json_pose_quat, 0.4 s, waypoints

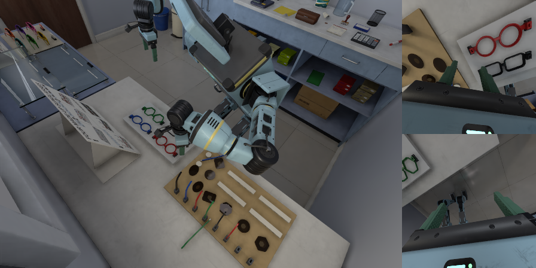R 401 -278 204, 0 0 -100, 0 -100 0, 110. L 497 242 82, 1 0 -100, -36 -93 0, 52. Base. Camera 702 662 793, -35 -49 -80, -85 52 6
{"right": {"position": [0.401, -0.278, 0.204], "rotation": [0.001, -1.000, 0.000, 0.000], "gripper": 0.110}, "left": {"position": [0.497, 0.242, 0.082], "rotation": [0.000, 0.984, -0.180, 0.003], "gripper": 0.052}, "base": [0.000, 0.000, 0.000]}

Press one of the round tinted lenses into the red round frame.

{"right": {"rotation": [0.000, -1.000, 0.000, 0.000]}, "left": {"position": [0.443, 0.392, 0.077], "rotation": [0.000, 0.930, -0.367, -0.001]}}
